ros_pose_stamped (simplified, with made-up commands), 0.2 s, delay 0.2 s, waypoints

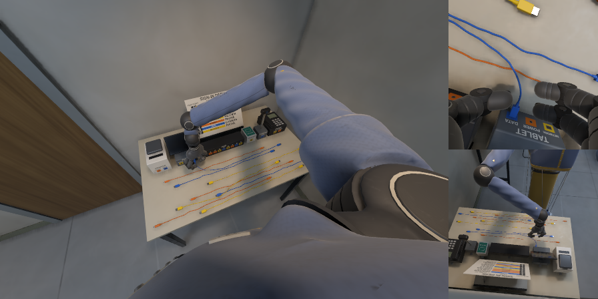R 685 -72 101, 4 3 -100, -32 95 1, 26, tips 0 -25 158, 15 23 160, -15 23 160. Base. Camera 127 -34 938, 56 -23 -79, -38 -92 0
pose: {position: {x: 0.6852, y: -0.0725, z: 0.1006}, orientation: {x: -0.161, y: 0.987, z: 0.010, w: 0.023}}
gripper: {position: 0.0256}
thumb: {thumb_x: 0.0000, thumb_y: -0.0249, thumb_z: 0.1582}
index: {index_x: 0.0152, index_y: 0.0229, index_z: 0.1604}
middle: {middle_x: -0.0152, middle_y: 0.0234, middle_z: 0.1603}
base: {forward: 0.0000, left: 0.0000, turn_left: 0.000}

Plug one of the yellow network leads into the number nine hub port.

pose: {position: {x: 0.6573, y: -0.0843, z: 0.1097}, orientation: {x: -0.298, y: 0.954, z: 0.007, w: 0.021}}
thumb: {thumb_x: 0.0000, thumb_y: -0.0251, thumb_z: 0.1583}
index: {index_x: 0.0152, index_y: 0.0229, index_z: 0.1602}
middle: {middle_x: -0.0152, middle_y: 0.0224, middle_z: 0.1611}
